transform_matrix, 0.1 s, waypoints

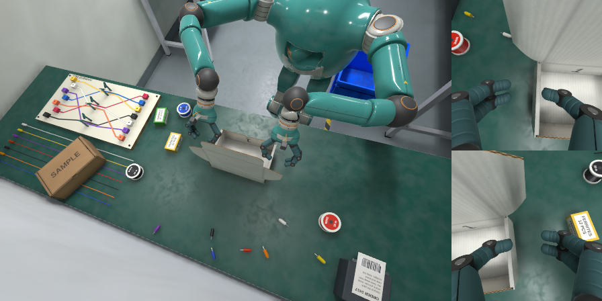R 702 -166 117, 52 4 -86, 9 -100 1, 41, tips 0 -29 130, 12 29 132, -12 29 133. L 643 121 111, 51 12 -85, 22 -98 -1, 45, tips 0 31 132, 12 -31 134, -12 -31 134. Base. Camera 913 165 824, -28 -30 -91, -52 85 -12
right matrix: 0.852 0.090 0.516 0.702 0.080 -0.996 0.042 -0.166 0.518 0.006 -0.855 0.117; gripper: 0.041; thumb: 0.000 -0.029 0.130; index: 0.012 0.029 0.132; middle: -0.012 0.029 0.133
left matrix: 0.833 0.219 0.509 0.643 0.184 -0.976 0.120 0.121 0.522 -0.006 -0.853 0.111; gripper: 0.045; thumb: 0.000 0.031 0.132; index: 0.012 -0.031 0.134; middle: -0.012 -0.031 0.134
base: 0.000 0.000 0.000

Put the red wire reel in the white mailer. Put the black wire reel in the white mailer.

right matrix: 0.859 0.004 0.512 0.704 0.007 -1.000 -0.005 -0.201 0.512 0.007 -0.859 0.119; gripper: 0.063; thumb: 0.000 -0.042 0.142; index: 0.012 0.044 0.145; middle: -0.012 0.044 0.146
left matrix: 0.831 0.251 0.496 0.643 0.209 -0.968 0.140 0.150 0.515 -0.013 -0.857 0.115; gripper: 0.070; thumb: 0.000 0.049 0.146; index: 0.012 -0.046 0.146; middle: -0.012 -0.045 0.146
